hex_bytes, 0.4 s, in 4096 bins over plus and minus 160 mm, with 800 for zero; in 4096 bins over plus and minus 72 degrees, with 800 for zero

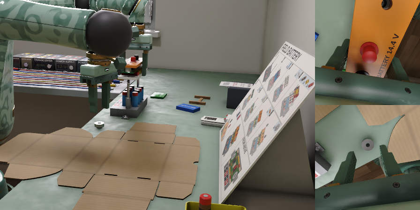R -152 288 1023, 0 100 0, -48 0 -88, 44. L -70 221 1217, 0 100 -1, -99 0 16, 59. Base. Camera 352, 1 26 96, 100 -3 0

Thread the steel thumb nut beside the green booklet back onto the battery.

8067FB7FC7FF8037DA9A27FF7F480D8008008008E7800800800
